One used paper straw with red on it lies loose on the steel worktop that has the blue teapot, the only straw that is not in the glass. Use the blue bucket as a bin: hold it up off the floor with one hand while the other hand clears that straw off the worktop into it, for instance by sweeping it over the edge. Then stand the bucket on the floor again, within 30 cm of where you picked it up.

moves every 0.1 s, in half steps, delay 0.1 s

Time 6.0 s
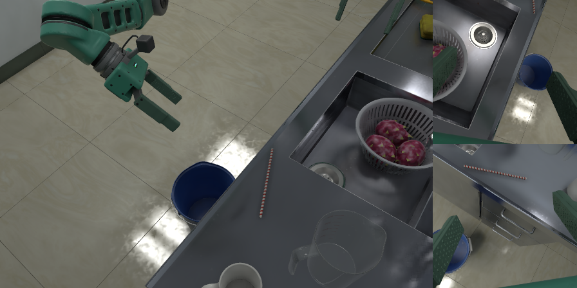C554 R478638370569570479506466406104e452631468 L584634430467577445411495546104e544635518

hold
B500500496
B500500485
B500500471
B500500456
B500500444
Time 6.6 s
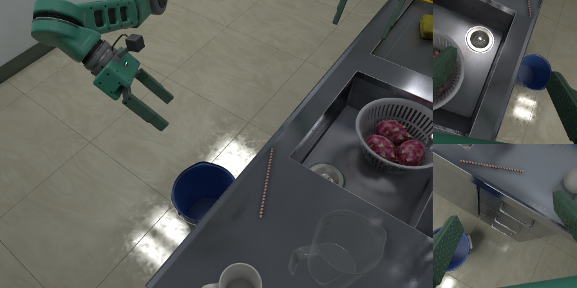C554 R468638370567570474499466406104e450631471 L579634422463577448415495553104e546635513

B500500435
B500500429
B500500426
B500500428
B500500430
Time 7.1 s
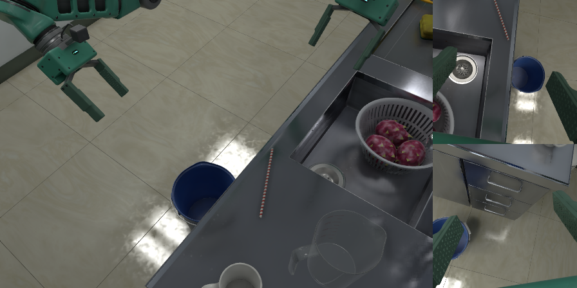C554 R440638377559569459477466409104e446631478 L560634402452577458430495571104e549635500

B500500437
B500500446
B500500459
B500500473
B500500487
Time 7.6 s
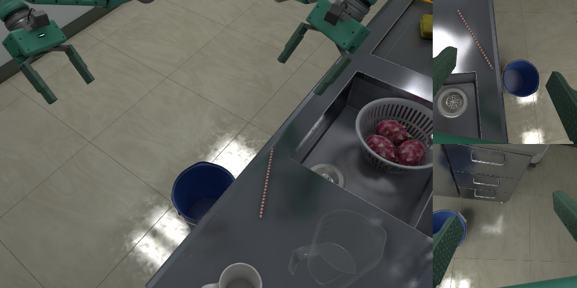C554 R418638389549569448459466416104e444631487 L539634388444577469446495584104e549635484

hold
hold
hold
hold
R507520512500492500460 L498488497500496500460
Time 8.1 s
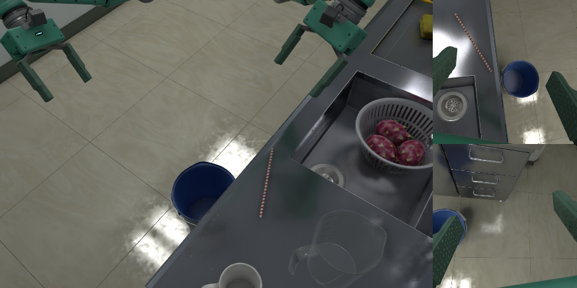C554 R417638389549570447458466416104e444631487 L539634388444577469446495584104e549635484

R515544526500484500460 L497472495498490501460
R522570540499476498460 L497456490498484501460
R526584550497472499500 L496448489498482501500
R528592555499468498500 L495446487498480501500
R531594556500466500460 L494446485497478502460
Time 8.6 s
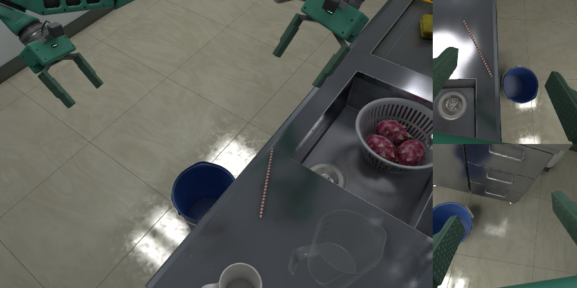C554 R422655399559569458476465410094e450630492 L538624386448576461436496577094e549634482

R529594557500466500462 L493448483497478502460
R529596560499466498500 L491448484496480500460
R528596558499466498500 L491452484497480499460
R528594558500468500500 L490456483498478501465
R527592556500468500500 L491458480498478501500
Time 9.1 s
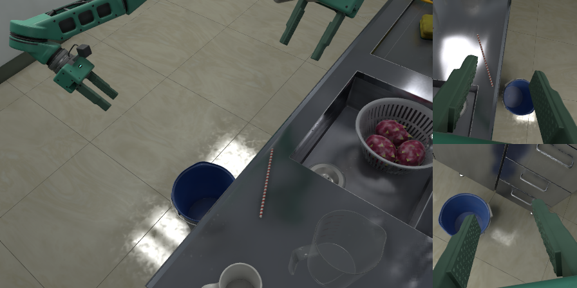C554 R430679414570568476503464407056e454630494 L536612382456575450423497564049e548632478

R528594558500466500500 L491458480497478502500
R526594559500466500500 L489460481496480500500
R526594559499468498500 L489462481497480499500
R526594559499468498500 L488466479497478499500
R525594557500466500500 L488468479497478499500
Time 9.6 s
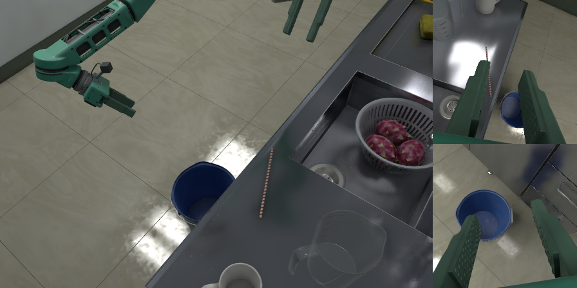C554 R437702428575566496528463412056e454633495 L533602377466573441412498548032e545629473

R523592558500466500500 L486468478496478500500
R523594558500466500500 L487470477496480500500
R523594558500468500500 L486474476497480499500
R522592556500468500500 L486476476497480499500
R518580549499472498500 L487480480497480499500
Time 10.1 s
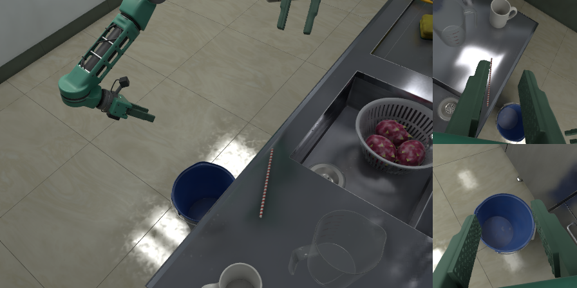C554 R442724442574566516550462422056e450637495 L530595371476572435406499533032e542626470

R513566541500476500500 L489484484497484499500
R510548531498482501500 L490488487498490501500
R507534521498488501500 L496492489498492501500
R504518511
hold
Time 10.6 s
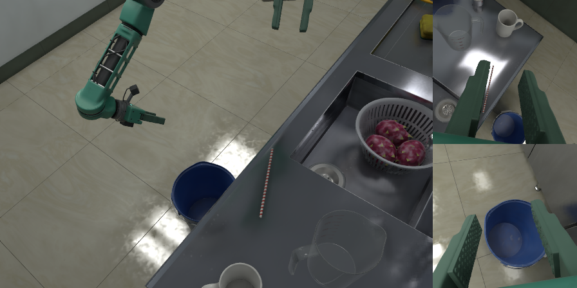C554 R446738450571565528562461432056e446639493 L528592368484571431403500523032e539624467

hold
hold
hold
R500504500e498506501 L500504500
R500512500e499516503 L500512500e499512498
R500520500e499526503 L500522500e499522498
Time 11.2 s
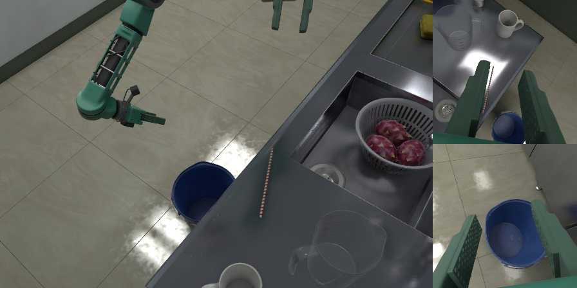C554 R445739450570565528562462432056e446641493 L528593368484571431403500522032e538625467

R500528500e499534503 L500530500e499530498
R500538500e498540501 L500538500e499538498
R500546500e498548501 L500546500e499546498
R500552500e497552499 L500554500e500552500
R500560500e496554497 L500560500e500556504
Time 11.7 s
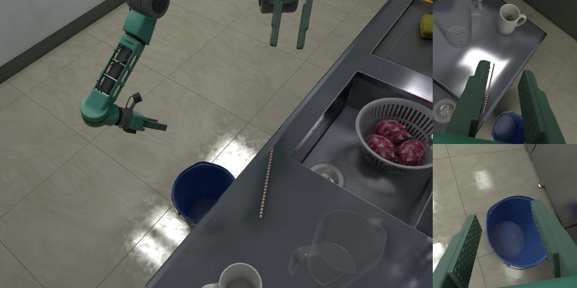C554 R445749450570565528562462432056e446651494 L528604368484571431403500522032e538636467

R500564500e494554494 L500562500e499558507
R500556500e496552497 L498556501e499552503
R500550500e498550501 L500552500e498550501
R500548500e501550502 L500548500e499548498
R501550502e500550500 L500550500e499548498
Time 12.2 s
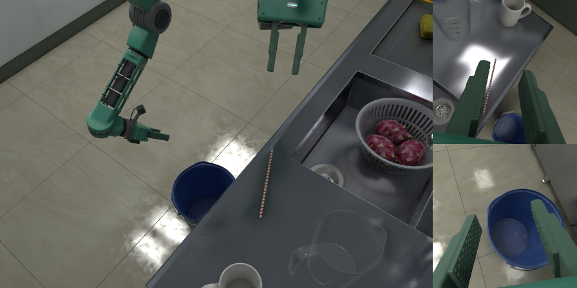C554 R445763450571565528562462432056e446664493 L528618368484571431403500523032e538649468

R500548500e498548501 L500548500e499548498
R500544500e500548500 L500546500e499544498
R500546500e500548500 L500544500e499544498
R500548500e500548500 L500548500e500546500
R500550500e497548499 L500550500e500548500
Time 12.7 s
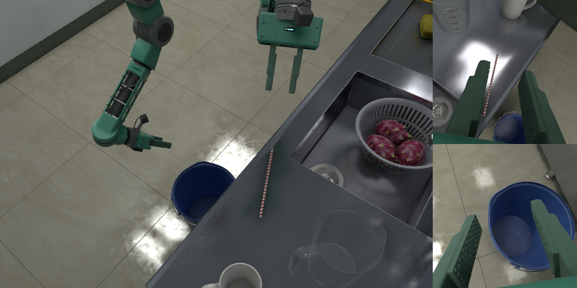C554 R445775450571565527562461432056e446676493 L528630368484571431403500522032e538661468

R500546500e500548500 L500546500e499546498
R500546500e501548502 L500544500e499546498
R500550500e500550500 L500550500e500548500
R501550502e500550500 L500552500e500550500
R501546502e500548500 L500548500e499548498
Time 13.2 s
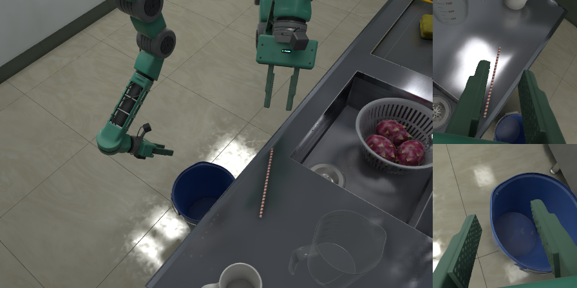C554 R445788450571565528562461432056e446689493 L528642368484571431403500523032e538674468

R500546500e500548500 L500546500e499546498
R500548500e497548499 L500548500e500546500
R500548500e497548499 L500548500e500546500
R500546500e500548500 L500544500e499546498
R500546500e500548500 L500546500e499546498
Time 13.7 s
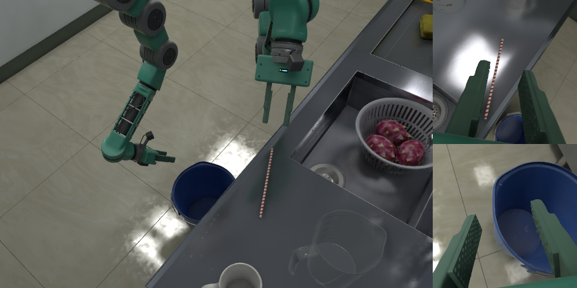C554 R446798450571565528562462432056e446698493 L528653368484571431403500523032e538683468

R500546500e500548500 L500546500e500546500
R500544500e500548500 L500546500e499546498
R500538500e502546503 L500538500e499540494
R500530500e503538505 L500530500e500534491
R500520500e502526503 L500520500e500522496
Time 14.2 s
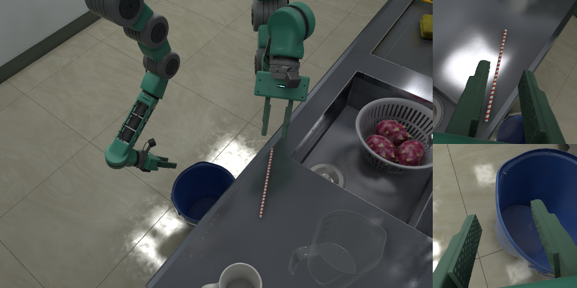C554 R445810450570565528562462432056e446712494 L528664368484571431403500522032e538696467

R500510500e500512500 Le499510498
hold
L500502500
hold
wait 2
R509522504
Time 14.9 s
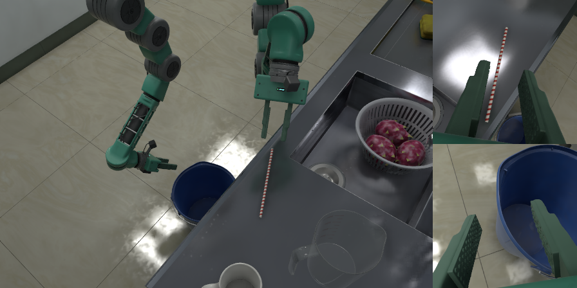C554 R445811450570565527562461432056e447713494 L528665368484571431403500522032e538698467

R518546508
R526568513502498499500
R531576515
R537578516
R542572518
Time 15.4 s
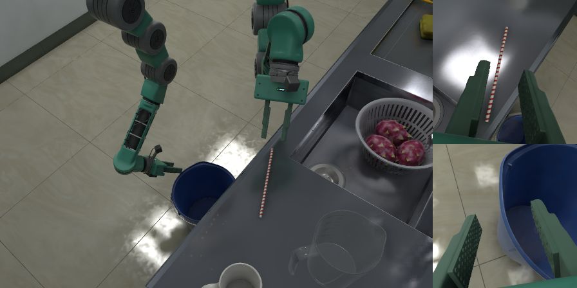C554 R451825453571564529563462432056e441716490 L528665368484571431403500522032e538698467

R540560519
R536546515499500503480
R526532510
R518522508
R509512504
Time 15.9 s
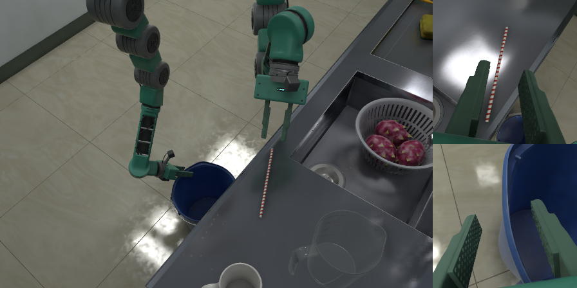C554 R459837457570565529563462432056e436717488 L528665368484571431403500522032e538698467

hold
hold
R500500500500500500460
hold
hold
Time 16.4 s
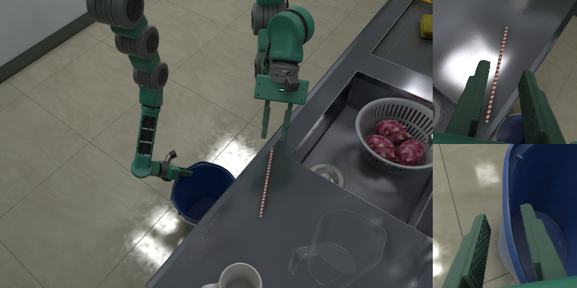C554 R461838457570565529563462432028e436718487 L528665368484571431403500522032e538698467

hold
hold
hold
hold
hold
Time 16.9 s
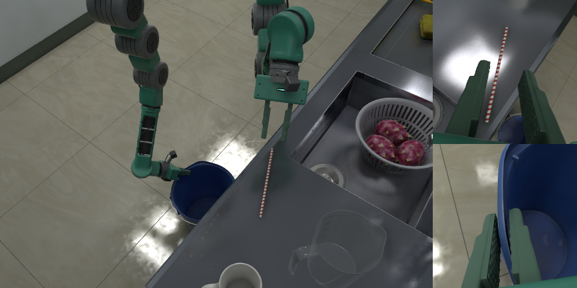C554 R460838458569566529564463432011e436718488 L528665368484571431403500523032e538698467

hold
hold
hold
hold
R500498496
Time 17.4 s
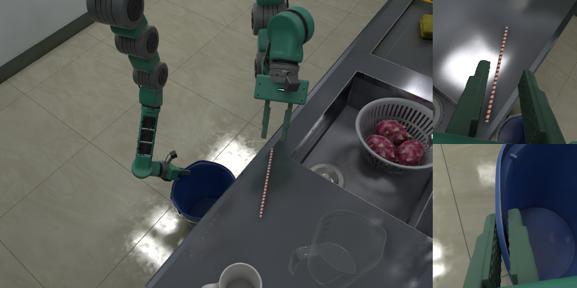C554 R461838458569566530564464432010e435718487 L528665368484571431403500522032e538698467

R502496495
hold
hold
hold
hold
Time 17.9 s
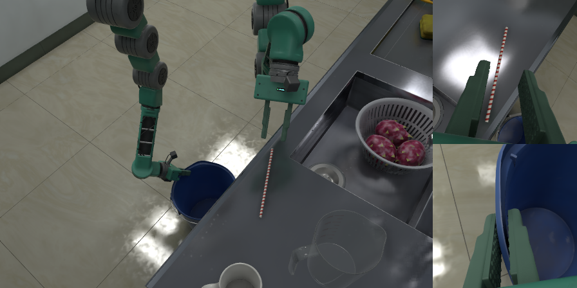C554 R461838457569566530564464432010e435718487 L528665368484571431403500522032e538698467

R503484494
R507466487
R511442478
R513424474495502496500
R515404469495504496500
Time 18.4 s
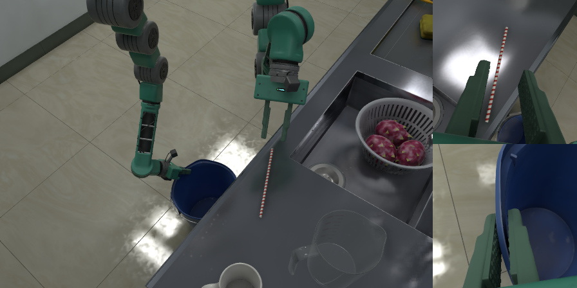C554 R462830455569566530564464432010e436716492 L528665368484571431403500523032e538698467

R516392471497506495500
R516386471497508495500
R515384473497508495500
R513384474496508497500
R513384474496508497500
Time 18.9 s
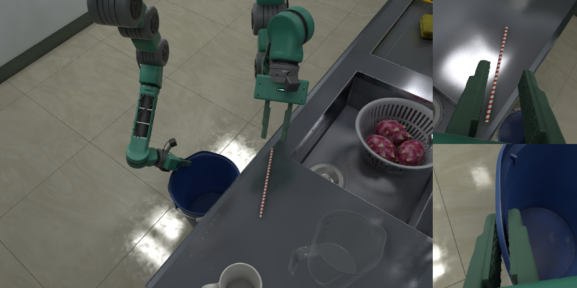C554 R466800447571566525559464428010e437708509 L528665368484571431403500523032e538698467

R513384474495510496500
R511386475497510495500
R511384475497510495500
R513384474496510497500 L501504497
R514386476495510496500e498482529 L498522488e501500502
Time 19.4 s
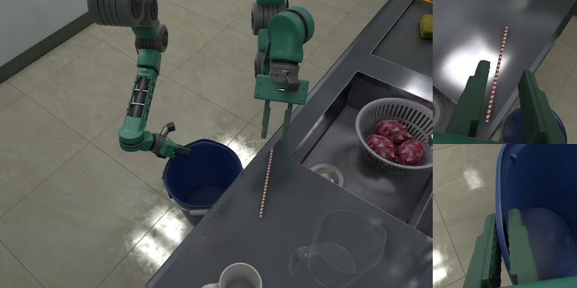C554 R469771441573566519553464423010e436700518 L528666368484571431403500523032e538698467

R512386477495508496500 L495546475e497516511
R511384475495508496500 L490576462
R511384475496510497500 L488590454499502498500
R510396476496510497500 L489592460
R508412482494508497500 L494578473
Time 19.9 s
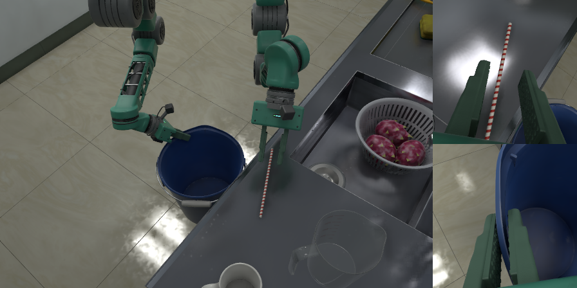C554 R471744436574566513546465418010e434696522 L526683359484571432403500523032e538703471

R507434487 L498560488
R506452490495502496500 L499542494
R502474492496502497500 L499522498
hold
hold
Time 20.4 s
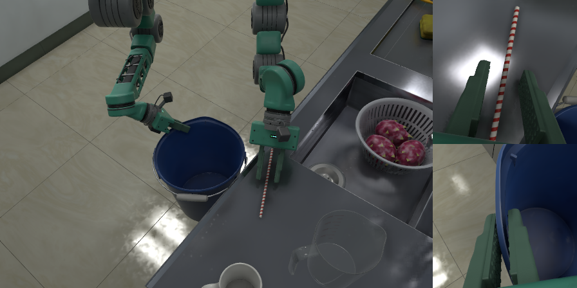C554 R473733434575566510544464418010e434695521 L525693357484571431403501523032e538707475

hold
hold
hold
R499498498494500497500
Re504520503
Re503520501
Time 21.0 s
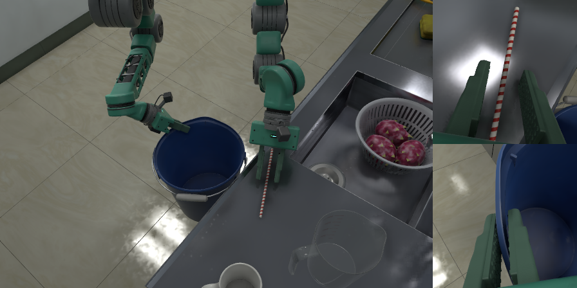C554 R472734434575565510543462418010e434695522 L525693357484571431403501523032e538707475

Re499520498
Re500516500
Re500516500
R499498498
hold
L500502500
R499498498495500498500 L499506498
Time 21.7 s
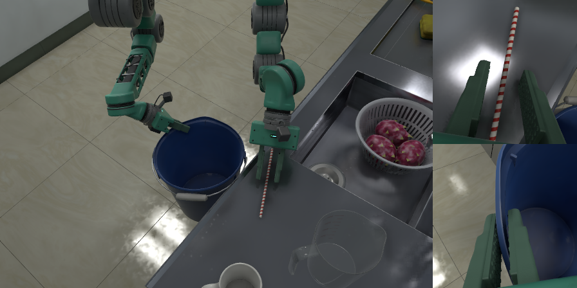C554 R472734434575565510543462418010e434695522 L526693357484571431403501523032e538707475

L499508498
L498510501
R501496497 L498512501
L498510501
R499498498 L500500500
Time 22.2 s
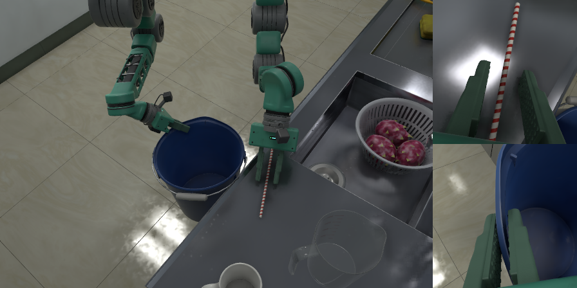C554 R473734434575566509543462418010e434695522 L525694357484570431403501523032e538707476

hold
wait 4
L500500500500500500475
L500502500
L500506500
hold
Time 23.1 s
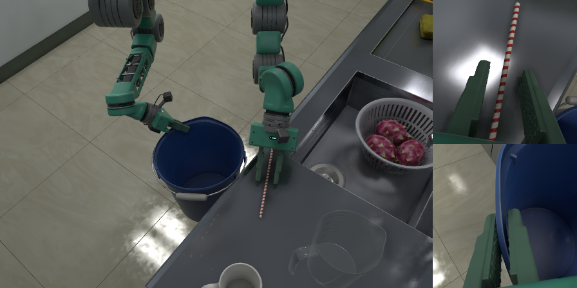C554 R472734434575565509543462418010e434695523 L525694357484571431403500523032e538707476

hold
hold
hold
L502500499
L501500497500500500497
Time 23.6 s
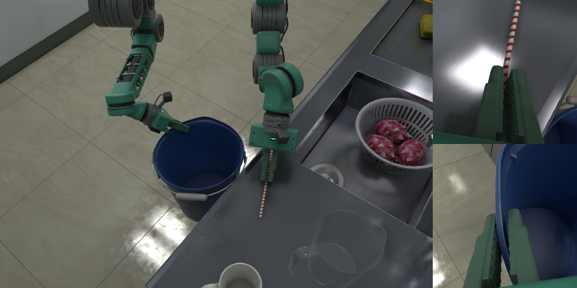C554 R472734434575565509543462418010e434695523 L525695357484571431403500523005e538708476

hold
hold
hold
L498478501
L496456505
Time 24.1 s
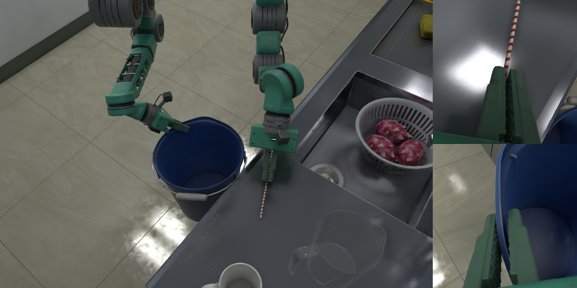C554 R472734434575565509543462418010e434695523 L525695357484571431403500523003e538707476

L475438521500504500500
L451444543500508500500
L429468562500510500500
L420498574503512501500
L418520575503512501500
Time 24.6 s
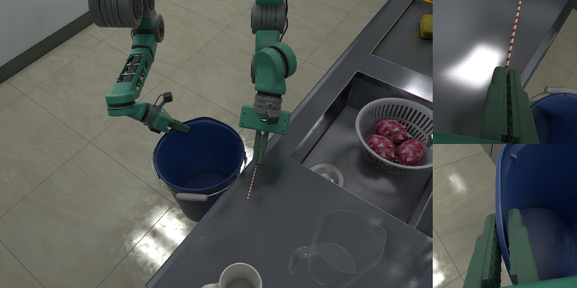C554 R472734434575565509543462418010e434695522 L515684366480571432404500528001e534707478

L422532573500510500500
L424544570500508500500
L428554568500508500500
L432562563
L433568560501504502500
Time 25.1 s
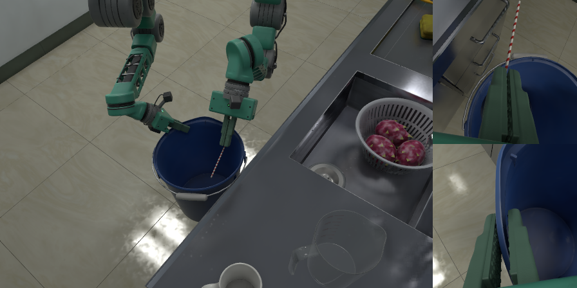C554 R472734434575565509543462418010e434695523 L496694385475571434407501536001e532714495

L437574556501504502500
L442580553
L452588545500502500500
L461592538500502500500
L478590522
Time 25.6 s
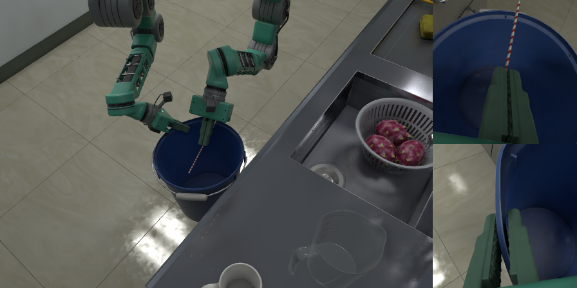C554 R472734434575566509543462418010e434695523 L482714398474571435407500538001e538718512

L490580510
L498562501
L499546498
L499526498
L500508500
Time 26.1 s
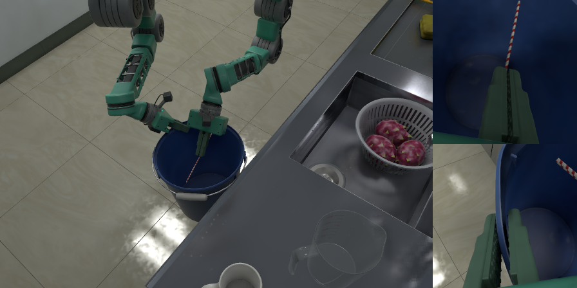C554 R472734434575565509543462418010e434695523 L479730400473571435407500538001e541719518

L500500500
hold
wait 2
L500498500500500500530
hold
hold
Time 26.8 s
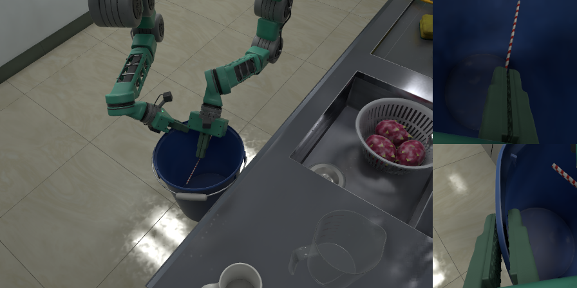C554 R472734434575565509543462418010e434695523 L479731400473571435408500538001e541719518

hold
hold
hold
hold
hold
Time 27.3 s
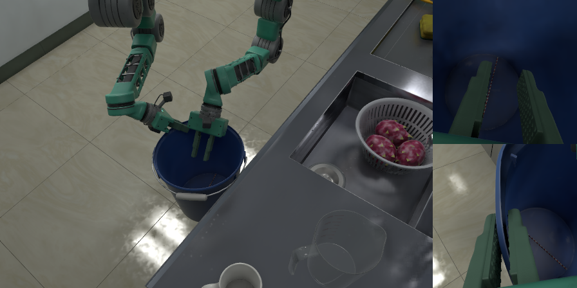C554 R472734434575565509543462418010e434695523 L479731400473571435408500538036e541719518

hold
hold
R497520504496498497500 L501488502500500500524
R495548507496496497500e505516502 L503472505e499498498
R493582516497494499500e507524501 L505454509e496498493
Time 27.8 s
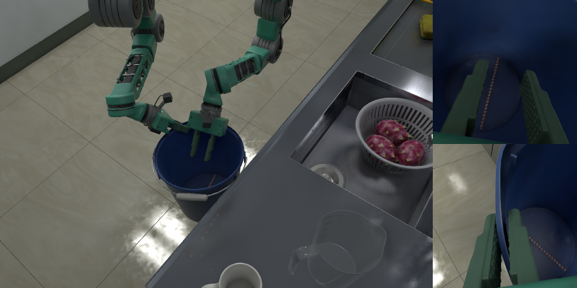C554 R472738435575565510544462419010e435696523 L480728400473571435408500538036e541718518

R489602517497492499500e506514503 L507446512e494500490
R487614521497490499500e510516492 L505440513e495498491
R487616521497490499500e508518486 L504440511
R488616520496490500500 L504448511
R488614520496490500500 L505456509
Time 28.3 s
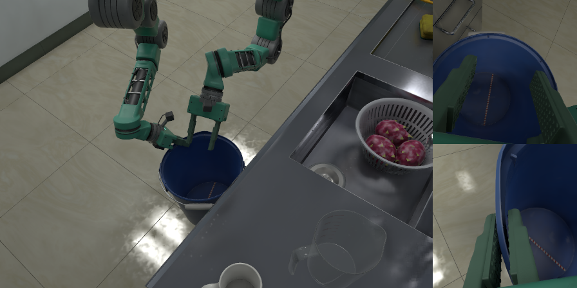C554 R470764440574565516550462422010e437701521 L481716403473571435408500538060e540718516

R487616521497490499500 L504470507
R487616521497490499500 L502478503
R487616521495490498500 L500488500
R487616521495490498500 L500496500
R487614521497492499500
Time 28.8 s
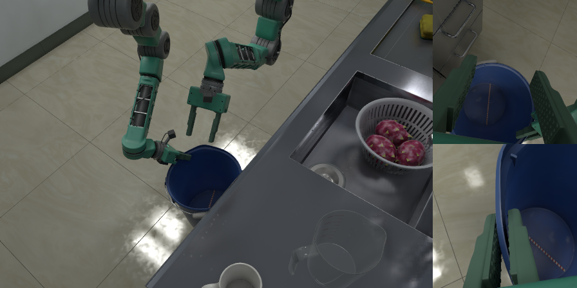C554 R466797446572565523557462428010e438708512 L481709405473571435408500538060e539717514

R487614521497492499500
R486614524496492500500
R484612525495492498500
R486600524495494498500
R486588524496496497500
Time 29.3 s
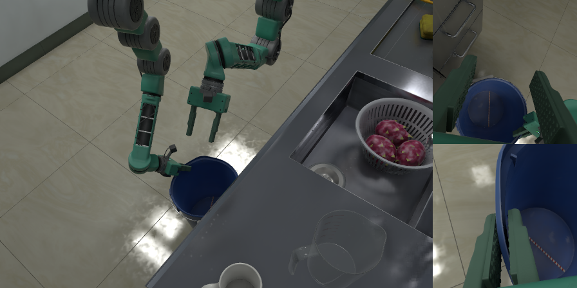C554 R463823452571565527562462431010e438715501 L482710405473571435408500538060e539717514

R487570521
R489554517
R492536511
R495522507
R497510504
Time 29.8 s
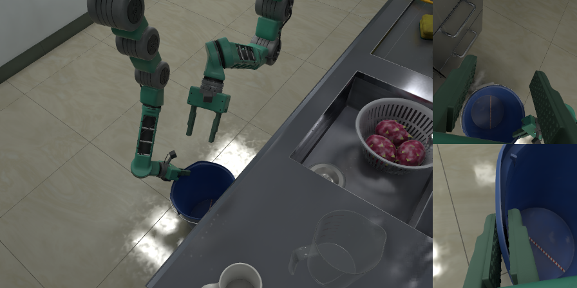C554 R460839457570565528563462432010e437719488 L482710405473571435408500538060e539717514

hold
R502500499497500499500
hold
hold
R500498500496500497500
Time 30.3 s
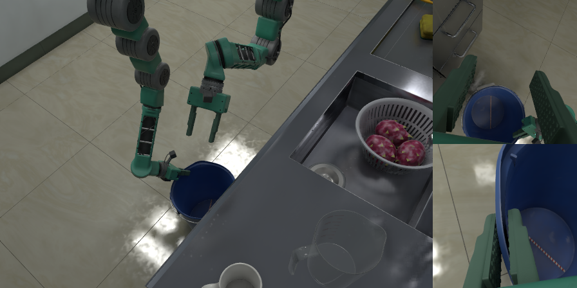C554 R460839457570566528563462432010e437719488 L482710405473571435408500538060e539717514

hold
hold
hold
R501500497500500500532
hold
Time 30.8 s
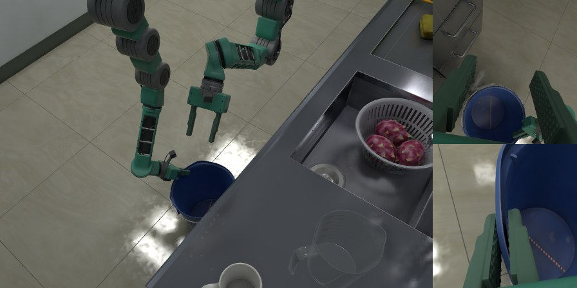C554 R460839457570566528563462432010e437719489 L482710405473571435408500538060e539717514

hold
R500500500499500498500
R499500503
hold
hold
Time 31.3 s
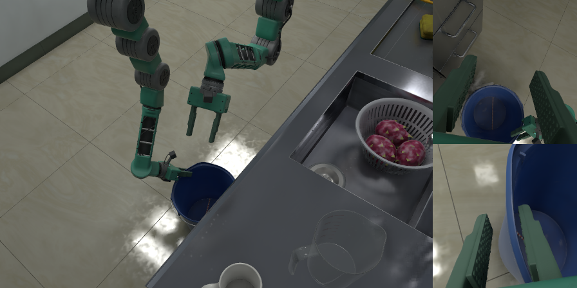C554 R460839457570565528563462432038e437719488 L482710405473571435408500538060e539717514

hold
R502500499500500500518
R490490494
R475474489501500502500
R461446483
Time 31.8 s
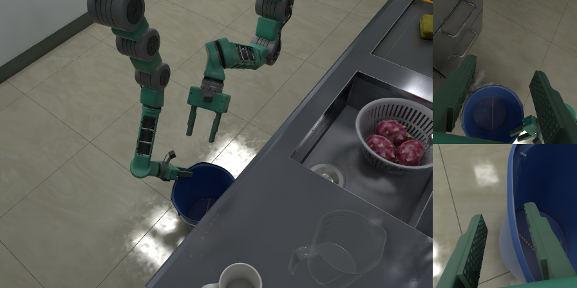C554 R459838457570565528563461432042e437719488 L482710405473571435408500538060e539717514

R454420482
R454402482
R463394486
R476406490
R485424494
